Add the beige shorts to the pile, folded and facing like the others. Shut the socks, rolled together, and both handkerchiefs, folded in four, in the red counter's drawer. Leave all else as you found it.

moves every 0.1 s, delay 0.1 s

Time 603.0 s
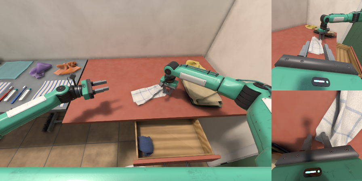C548 R558655378506600496419507558034e617584312 L461612359592509537537500407046e351597268 E500548

R500500499500500501491
R499499500
R498499501500500500492
R496499502
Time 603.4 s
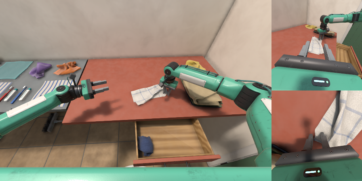C548 R557655378505600496419507558017e617585312 L461612359592509537537500407046e351597268 E500548

R496499503500500500492
R496499502
R497498501500500500495
R497498501
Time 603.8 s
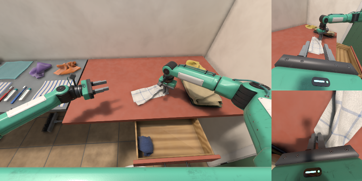C548 R555655379506600495419507558002e615585313 L461612359592509537537500407046e351597268 E500548

R498499501
R499500501
hold
R500499499
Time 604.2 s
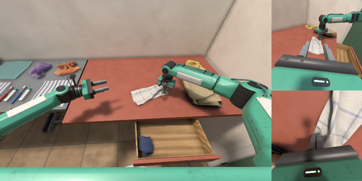C548 R554655380506600495419507558002e614585314 L461612359592509537537500407046e351597268 E500548

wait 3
R500495500501500500500
R498489500502500500500
R496483501503501500500
R495479502503501500500e500489503
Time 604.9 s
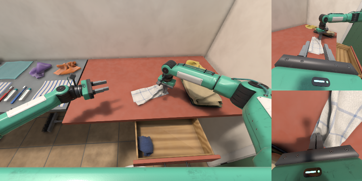C548 R554653381506600497419507558002e614584314 L461612359592509537537500407046e351597268 E500548

R494473504504501500500
R492468504505502501500
R490467504505502501500
R490466504505501500500
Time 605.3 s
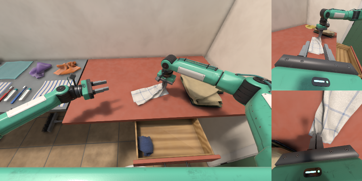C548 R551642382505600503420503560002e615579315 L461612359592509537537500407046e351597268 E500548

R489467504505502498500
R489468504505503497500
R488467503504503496500
R488468503504503496500e487481510
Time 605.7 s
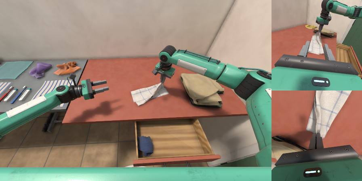C548 R546628384508599510422500563002e613573318 L461612359592509537537500407046e351597268 E500548

R488467503505503495500
R488468503505503495500
R486468503505503496500
R487469503505503496500
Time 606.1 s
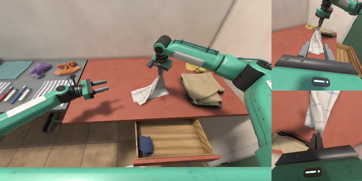C548 R541615386515597516425501566002e608565322 L461612359592509537537500407046e351597268 E500548

R487468503505503496500
R487468503505503496500
R487467503505502496500
R487468502504503496500
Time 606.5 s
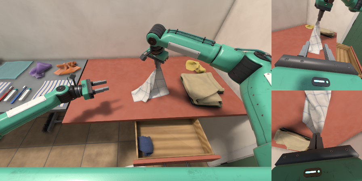C548 R535601388522595522428500570002e601558325 L461612359592509537537500407046e351597268 E500548

R487468502504503496500e479475506
R487468503504503496500e479466504
R487467503504504496500e479465502
R487468502504504496500e477466501
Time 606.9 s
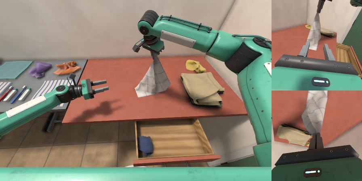C548 R529587390529592527431501573002e593547327 L461612359592509537537500407046e351596267 E500548

R487468502504504496500e475467500
R487467502504504496500e474466498
R487468502503504496500e473468496
R487468502503504497500e471468495
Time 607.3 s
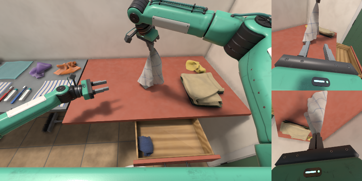C548 R523574391537588530436501577002e583532327 L461613359592509537537500407046e352597268 E500548

R487468502504504497500e471474495
R487468502504504496500e470476494
R489473501503503497500e472478494
R491476501503503497500e476484494
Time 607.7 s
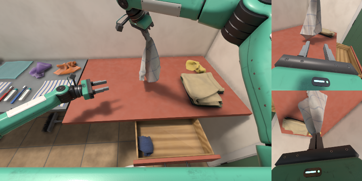C548 R517561393543585531441501581002e572519325 L461612359592509537537500407046e352597268 E500548

R494482500502502498500e481492497
R496488500501501499500
R499493500501501499500
hold
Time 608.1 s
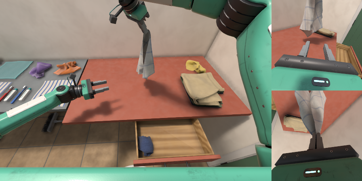C548 R513553393547582532444500583002e565514323 L461612359592509537537500407046e352597268 E500548

hold
hold
hold
hold
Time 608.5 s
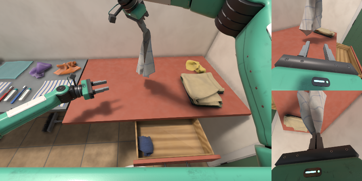C548 R513553394548582532444500583002e564514322 L461612359592509537537500407046e352597268 E500548

R503499498
hold
hold
hold
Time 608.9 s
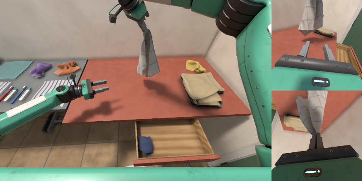C548 R514553393548582532444500583002e564514322 L461612359592509537537500407046e352596268 E500548

hold
hold
hold
hold
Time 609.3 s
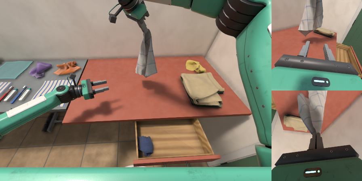C548 R513553393548582532444500583002e564514322 L461612359592509537537500407046e352597268 E500548

hold
hold
hold
hold
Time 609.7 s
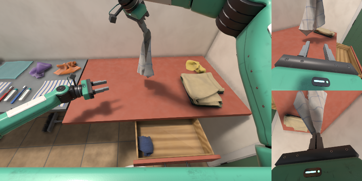C548 R513553393548582532444500583002e564514322 L461612359592509537537500407046e352597268 E500548

hold
hold
hold
hold
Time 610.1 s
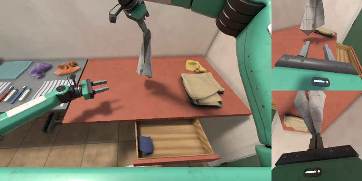C548 R513553393548582532444500583002e564514322 L461612359592509537537500407046e352597268 E500548

hold
hold
hold
hold
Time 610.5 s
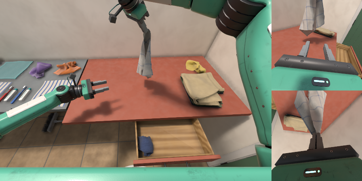C548 R513553393548582532444500583002e564514322 L461612359592509537537500407046e352597268 E500548

hold
hold
hold
hold
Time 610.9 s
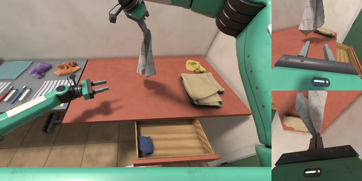C548 R513553393548582532444500583002e564514322 L461612359592509537537500407046e352597268 E500548

hold
hold
hold
hold
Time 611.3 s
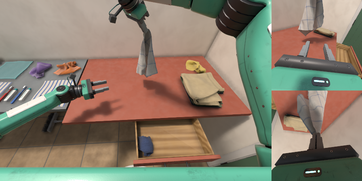C548 R513553393548582532444500583002e564514322 L461612359592509537537500407046e352597268 E500548

hold
hold
hold
hold
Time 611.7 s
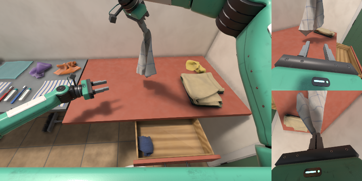C548 R513553393548582532444500583002e564514322 L461612359592509537537500407046e352597268 E500548

hold
hold
hold
hold
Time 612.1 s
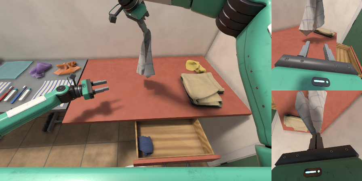C548 R513553393548582532444500583002e564514322 L461612359592509537537500407046e352597268 E500548

hold
hold
hold
hold
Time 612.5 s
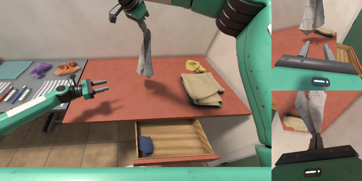C548 R513553393548582532444500583002e564514322 L461612359592509537537500407046e352597268 E500548

hold
hold
hold
hold
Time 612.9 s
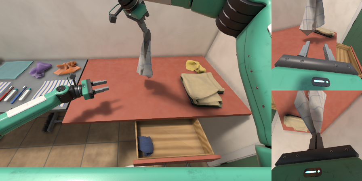C548 R513553393548582532444500583002e564514322 L461612359592509537537500407046e352597268 E500548

hold
hold
hold
hold
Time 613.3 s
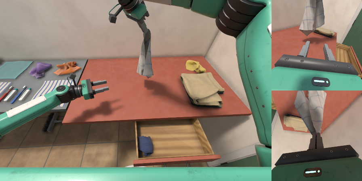C548 R513553393548582532444500583002e564514322 L461612359592509537537500407046e352597268 E500548

hold
hold
hold
hold
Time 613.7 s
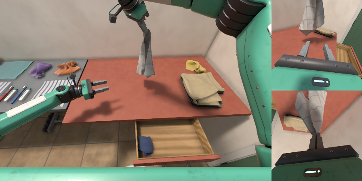C548 R513553393548582532444500583002e564514322 L461612359592509537537500407046e352597268 E500548

hold
hold
hold
hold
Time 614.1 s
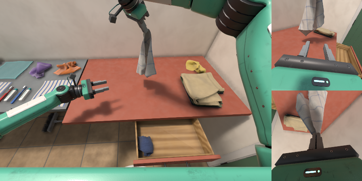C548 R513553393548582532444500583002e564514322 L461612359592509537537500407046e352597268 E500548

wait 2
R501499498500501501500
R502499498499503501500e494498499
R503500498499505502500e492495498
R502499497499506502500
R502499496499508503500e492500500
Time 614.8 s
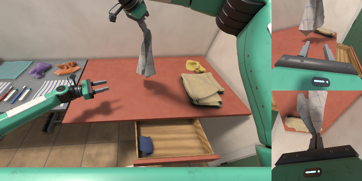C548 R514553393548583529447500585002e563512322 L461612359592509537537500407046e352597268 E500548

R503499495498510503500e491498499
R504499495498511504500e490496498
R504499495499513504500e491499499
R504499495499513504500e493503501
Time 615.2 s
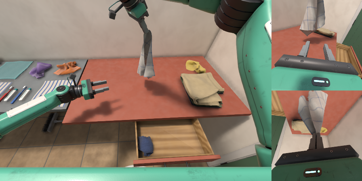C548 R514553392548586520460500592002e561511321 L461613359592509537537500407046e352597268 E500548

R504500495498513504500e492503501
R504500495499513505500e492499500
R503499495499514505500e494500499
R504499494499514504500
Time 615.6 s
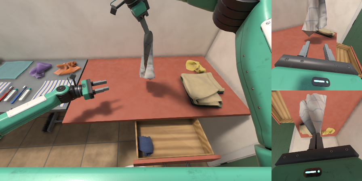C548 R516553390545589510479500598002e559510320 L461612359592509537537500407046e352597268 E500548

R504500494500514504500
R504500495500513504500
R504499495500513504500
R504500495500514504500
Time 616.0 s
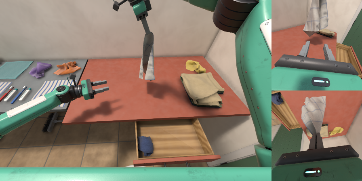C548 R517554389540591500499500600002e559511321 L461613359592509537537500407046e352597268 E500548

R504500494500514503500e498499498
R505499494500514503500e497495497
R504498494501514503500e499497498
R504499495501514503500
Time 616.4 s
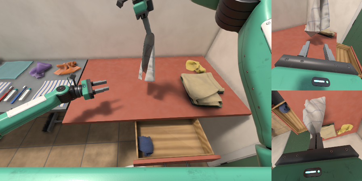C548 R518554387535593492520500598002e560510320 L461612359592509537537500407046e352597268 E500548

R504500495501513502500
R504500495501514502500 L501499499
R504499494501514502500
R504499494501514502500
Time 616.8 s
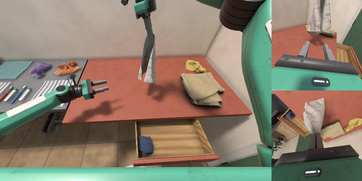C548 R519554385530595487540500592002e563510320 L461612359592509537537500407046e352597268 E500548

R504499494500514501500
R505500495500514501500
R504500495500514501500e502500500
R504500494500514501500
